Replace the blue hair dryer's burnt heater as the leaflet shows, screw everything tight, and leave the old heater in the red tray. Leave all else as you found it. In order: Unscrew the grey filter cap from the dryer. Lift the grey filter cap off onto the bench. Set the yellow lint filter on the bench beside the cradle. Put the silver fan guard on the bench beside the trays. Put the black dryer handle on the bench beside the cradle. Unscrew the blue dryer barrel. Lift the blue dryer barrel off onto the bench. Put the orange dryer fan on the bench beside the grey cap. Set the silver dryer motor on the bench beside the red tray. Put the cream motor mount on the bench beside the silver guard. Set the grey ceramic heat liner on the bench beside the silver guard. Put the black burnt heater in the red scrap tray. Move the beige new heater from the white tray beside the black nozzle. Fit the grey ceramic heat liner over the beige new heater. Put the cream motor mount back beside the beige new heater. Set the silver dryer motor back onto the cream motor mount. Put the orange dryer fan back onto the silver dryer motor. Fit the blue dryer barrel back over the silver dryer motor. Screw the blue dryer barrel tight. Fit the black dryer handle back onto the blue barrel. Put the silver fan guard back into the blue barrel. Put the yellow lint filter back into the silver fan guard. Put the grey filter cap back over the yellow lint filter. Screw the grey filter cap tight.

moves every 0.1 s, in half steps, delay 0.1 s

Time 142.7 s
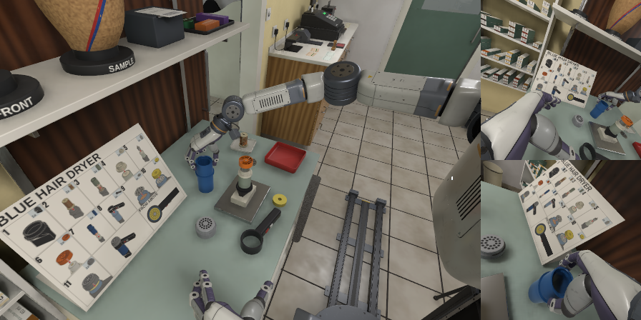C540 R473643412500600500403500475055t515511624i524581626m507581626r490543556l478542551e574572421 L501614298509550586599500490096t515512623i521394624m504394625r487393622l472396602e585636226

Rt500492500i500507500m500507500r500499504
Rt500496500i500502500m500503500r501497505l501498506
Rt500501500r500498505
Rt500502500r500500504l500500503
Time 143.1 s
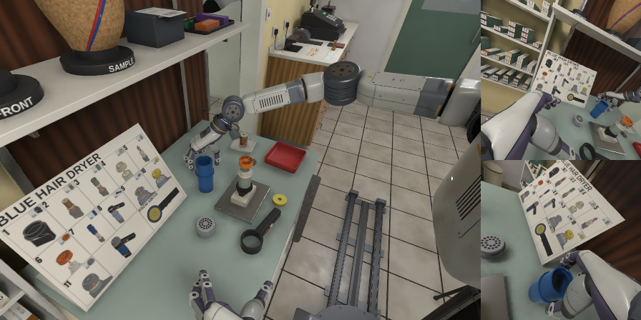C540 R473644412500600500403500475071t515503625i524589626m507589626r490541560l478540554e574572421 L501614298509550586599500490096t515512623i521394624m504394625r487393622l472396602e585636226

R500498500t500502500r500501503l500500502
R500484500r500500502l500500502
R500464500t500503500i500498500m500496500r500499502l501499502
R503442498t500504500i500496500m500495500r500499502
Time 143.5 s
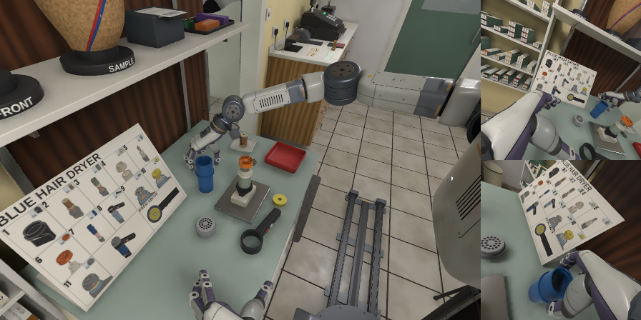C540 R473643412500600500403500475068t515505624i524588626m507588626r490541564l478540558e574571421 L501614298509550586599500490096t515512623i521394624m504394625r487393622l472396602e585636226

R511428495t500504500
R535422487t500503500i500499500m500498499e532426539
R562424476t501515499i499494500m500493499r500501498l500500498
R586432469t500504500i499498500m500498500r500501500l500501500
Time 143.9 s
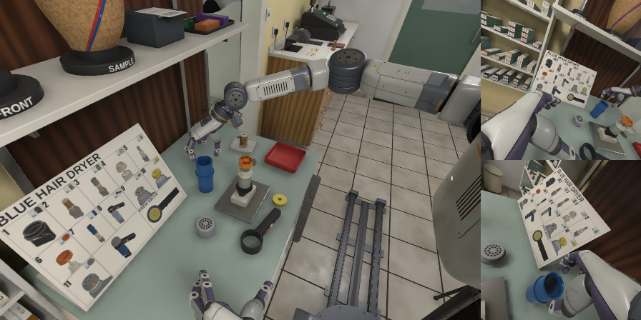C540 R475630411500600500403500475060t515509624i524584626m507583626r490540566l479539560e577562425 L501614298509550586599500490096t515512623i521394624m504394625r487393622l472396602e585637226

R597442464t500498500i500500499m500501500l500500501
R602452460m500504500r500500501l500500501e569420539
R602464457i500501500e565426530
R593480461e556448524
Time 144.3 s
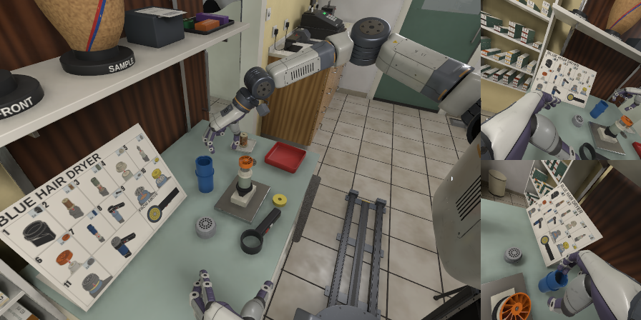C540 R493618404499600500403499475056t515512624i524583625m507582625r490541566l479539560e590545435 L501614298509550586599500490096t515512623i521394624m504394625r487393622l472396602e585637226

R577496467e548486527
R548512481e529510521
R521520492
R503518500
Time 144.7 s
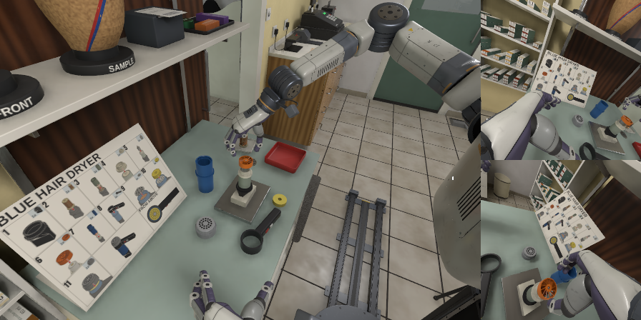C540 R508616398499600500403499475058t515510624i523583626m507583625r490541566l478539560e600539440 L501614298509550586599500490096t515512623i521394624m504394625r487393622l472396602e585636226

hold
hold
hold
hold
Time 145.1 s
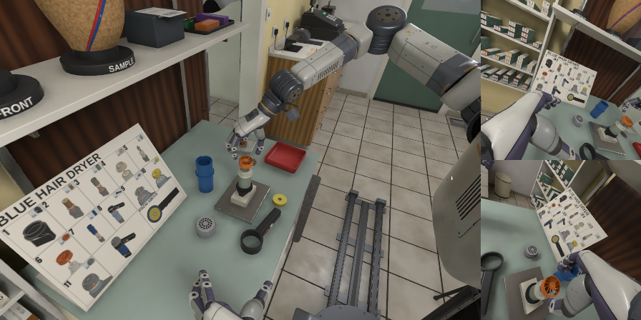C540 R508619398500600500403500475058t515510624i523583626m507583625r490541566l478539560e600541440 L501614298509550586599500490096t515512623i521394624m504394625r487393622l472396602e585636226

hold
hold
Ri500501500
Rt500496501i499506501m499491498
Rt500488501i496514501m498474485
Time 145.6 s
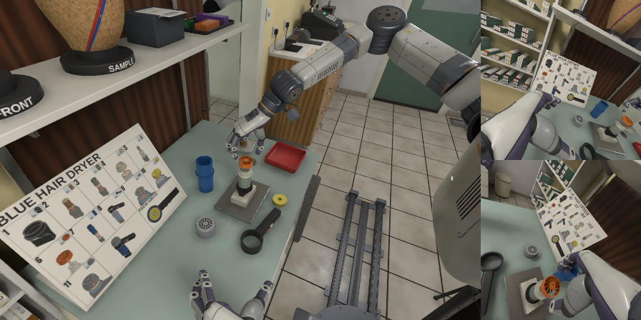C540 R508619398500600500403500475058t515510624i523583626m507583625r490541566l478539560e600541440 L501614298509550586599500490096t515512623i521394624m504394625r487393622l472396602e585636226

Rt500482499i494519499m499465467
Rt500482498i493516497m501471455
Rm501486469
Rm501496486
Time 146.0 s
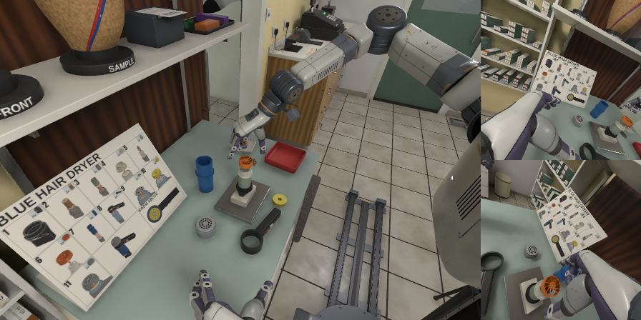C540 R508619398500600500403500475067t515493624i518603625m505547593r490541566l478539560e600541440 L501614298509550586599500490096t515512623i521394624m504394625r487393622l472396602e585636226

Rm500499494
Rm500500495
R500504500t500514502i500491502
R500514500t500516502i500488502
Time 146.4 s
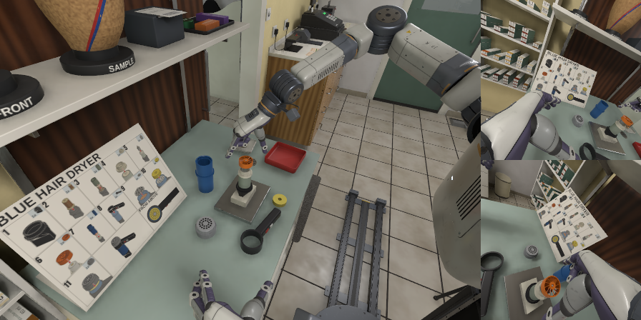C540 R508619398500600500403500475072t515488623i515606624m506544576r490541566l478539560e600541440 L501614298509550586599500490096t515512623i521394624m504394625r487393622l472396602e585636226

R500526500t500514501i500488501
R500534500t500509500i500489500
R500532500t500508500i500489500
R500526500t500503500i500496500
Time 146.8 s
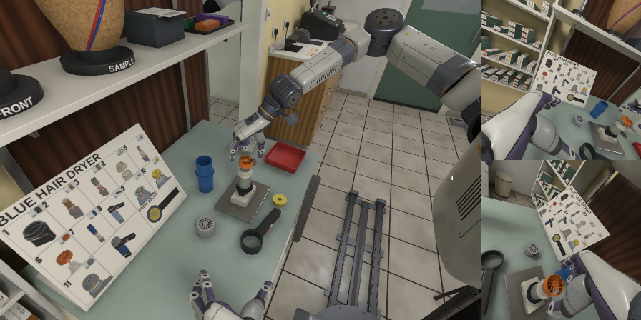C540 R508623398500600500403500475048t515505625i515591626m506544574r490541566l478539560e599543440 L501614298509550586599500490096t515512623i521394624m504394625r487393622l472396602e585636226

R500516500i500499500
R500508500t500501500i500497500
Rt500509499i500490499m500500498r500500498l500500498
Rt500502500i500498500m501500500r500499500l501500500
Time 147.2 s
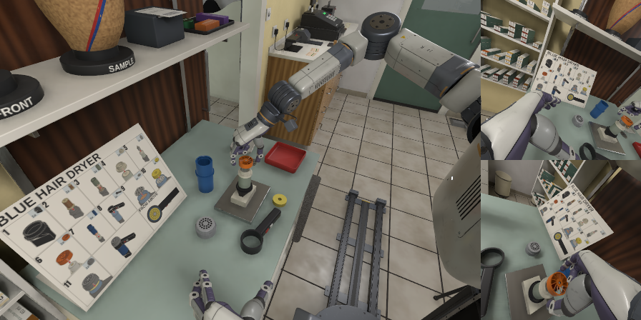C540 R508626398500600500403500475041t515508625i515586626m506544574r490541566l478539560e598545440 L501614298509550586599500490096t515512623i521394624m504394625r487393622l472396602e585636226

Rt500502500i500497500
Rt500507499i500492499m500500499r500500499l500500499
Rt500507500i500491500m499500501r500500501l500500501
Rt500510500i500495500
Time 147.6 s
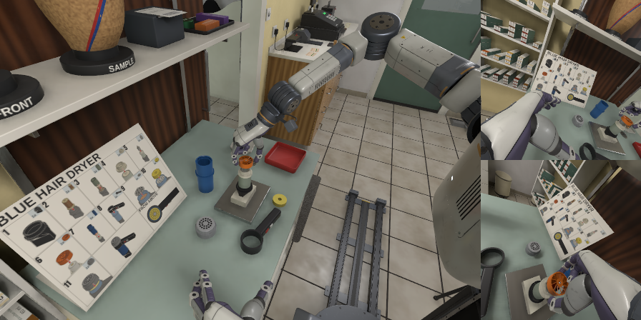C540 R508627398500600500403500475029t515516624i515576625m506544573r490540565l479539559e598545440 L501614298509550586599500490096t515512623i521394624m504394625r487393622l472396602e585636226

Rt500499500i500501500m500500501r500500501l500500501
Rt500505499i501493499m500500499r500501499l500500499
Rt500511497i501486497m500500497r500500497l500500497
Rt501516497i502483497m500500497l501500497
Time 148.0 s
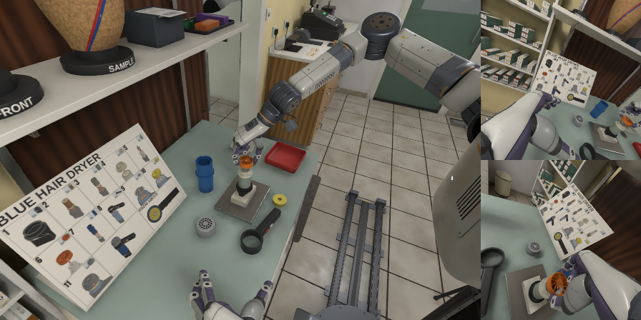C540 R508627398500600500403500475025t515518624i516574625m506544574r490540566l479539559e598545440 L501614298509550586599500490096t515512623i521394624m504394625r487393622l472396602e585636226

Rm500500497r500500497
Rt502517497i502483497m500500497r500500497l501501497
Ri501483496m500500497r500500497
Rm500500497r500500497l500500498
Rt501517497m500500497r500500497l500500498
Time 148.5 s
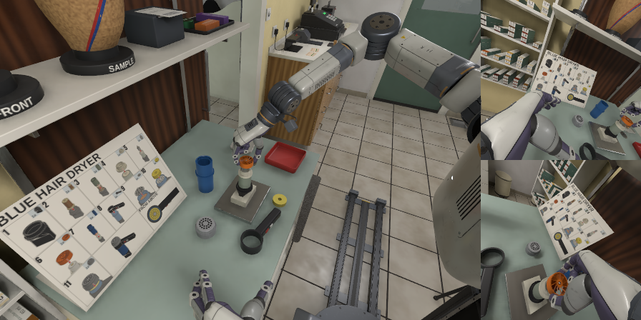C540 R508627398500600500403500475024t515519624i515572625m506544569r490540561l479540555e598545440 L501614298509550586599500490096t515512623i521394624m504394625r487393622l472396602e585636226

hold
R500494500m500500497r500501497l500501498
R500478500
R499458498e509476499
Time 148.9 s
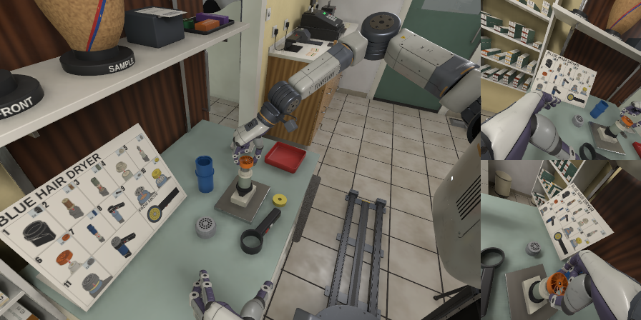C540 R508626398500600500403500475024t516519624i514572625m506544566r491540558l479540553e598545440 L501614298509550586599500490096t515512623i521394624m504394625r487393622l472396602e585636226

R498444497m500501498r499501499l500501499e509468496
R495448486
R486470466
R476500441t500517496r500502499
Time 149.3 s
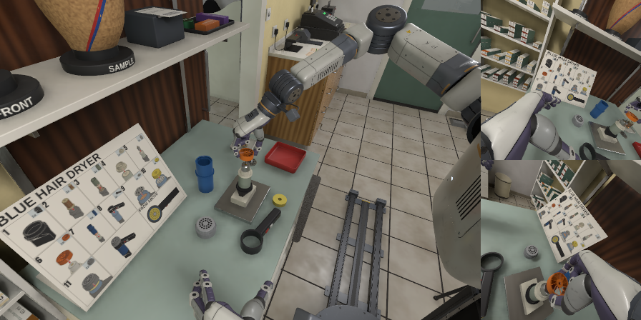C540 R508617397500600500403500475024t516519624i514572625m506545563r490541557l478541551e600540440 L501614298509550586599500490096t515512623i521394624m504394625r487393622l472396602e585637226

R466534421
R462556412e423514447
R461572407500502500500
R462574412500502500500
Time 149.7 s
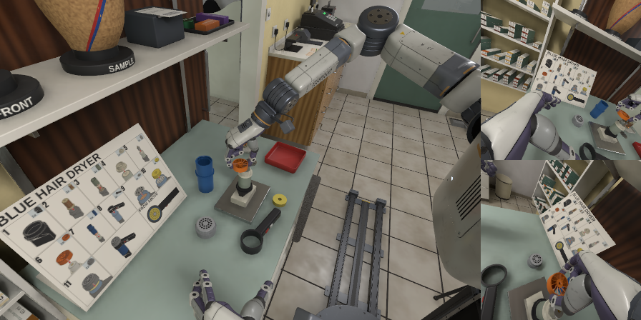C540 R502622384500600500403500475024t515519624i514572625m506545563r490543556l478542551e589541433 L501614298509550586599500490096t515512623i521394624m504394625r487393622l472396602e585636226

R465580412
R466578417
R467582415e449594453
R467582418e457610452 Le500500500
